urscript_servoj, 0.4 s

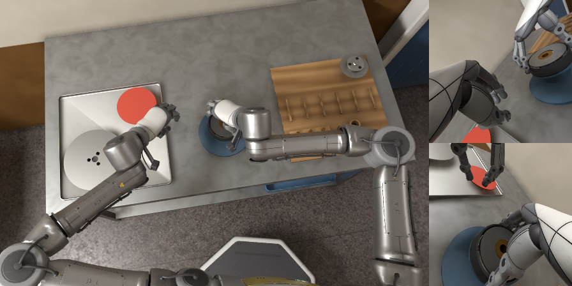R joints 93 24 -76 103 62 -64 58, 586 194 90, 1 -1 -100, 67 74 1, 104, tips 9 -12 132, 26 108 136, 6 110 135, -11 107 131. L joints 37 105 -47 133 56 -20 45, 571 359 114, 31 -16 -94, -83 43 -34, 22, tips 15 -32 134, 25 -70 136, 6 -69 136, -11 -70 131. Torso joints 542. Base. Camera 198 177 1138, 29 4 -95, 7 -100 -2
servoj([1.6193, 0.4172, -1.3244, 1.8025, 1.0857, -1.1208, 1.0082]) # right
rq_move(0) # right
set_thumb([0.009, -0.012, 0.132]) # right
set_index([0.026, 0.108, 0.136]) # right
set_middle([0.006, 0.110, 0.135]) # right
set_ring([-0.011, 0.107, 0.131]) # right
servoj([0.6542, 1.8325, -0.8266, 2.3160, 0.9749, -0.3496, 0.7865]) # left
rq_move(202) # left
set_thumb([0.015, -0.032, 0.134]) # left
set_index([0.025, -0.070, 0.136]) # left
set_middle([0.006, -0.069, 0.136]) # left
set_ring([-0.011, -0.070, 0.131]) # left
set_torso([0.542])
set_base([0.000, 0.000, 0.0000])

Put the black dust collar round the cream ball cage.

set_thumb([0.009, -0.013, 0.132]) # right
set_index([0.026, 0.110, 0.136]) # right
set_middle([0.006, 0.111, 0.135]) # right
set_ring([-0.011, 0.108, 0.131]) # right
set_thumb([0.015, -0.031, 0.134]) # left
set_index([0.025, -0.069, 0.136]) # left
set_middle([0.006, -0.070, 0.136]) # left
set_base([0.000, 0.000, -0.0003])
